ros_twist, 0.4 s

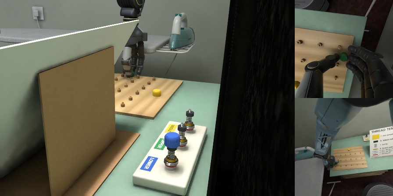R 525 504 794, 0 0 -100, 1 100 0, 24, tips 0 -24 175, 30 20 177, 0 23 178, -30 18 177. Camera 843 -566 1077, -21 92 -34, 97 23 2

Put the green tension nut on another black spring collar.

twist: {linear: {x: 0.000, y: 0.001, z: 0.031}, angular: {x: 0.00, y: 0.00, z: 0.00}}
gripper: {position: 0.009}
thumb: {thumb_x: 0.000, thumb_y: 0.000, thumb_z: 0.000}
index: {index_x: 0.000, index_y: 0.000, index_z: 0.000}
middle: {middle_x: 0.000, middle_y: 0.000, middle_z: 0.000}
ring: {ring_x: 0.000, ring_y: 0.000, ring_z: 0.000}
